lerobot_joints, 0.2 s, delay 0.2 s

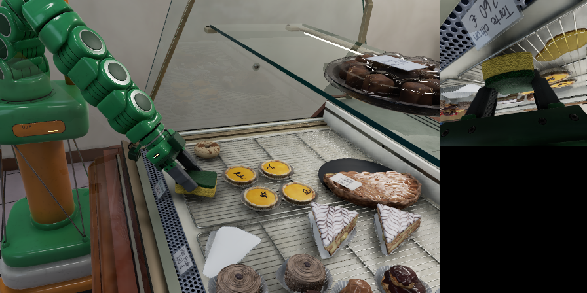R joints -43 14 23 24 39 3 -98, 672 431 50, 31 60 -73, -89 47 0, 54. Camera 1388 239 528, -83 30 -47, 32 95 4
{"j1.pos": -42.9, "j2.pos": 14.2, "j3.pos": 22.5, "j4.pos": 24.4, "j5.pos": 39.0, "j6.pos": 2.6, "j7.pos": -98.0, "grip.pos": 58}

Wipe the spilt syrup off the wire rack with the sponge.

{"j1.pos": -45.0, "j2.pos": 14.1, "j3.pos": 25.1, "j4.pos": 24.8, "j5.pos": 37.6, "j6.pos": 1.4, "j7.pos": -99.7, "grip.pos": 56}
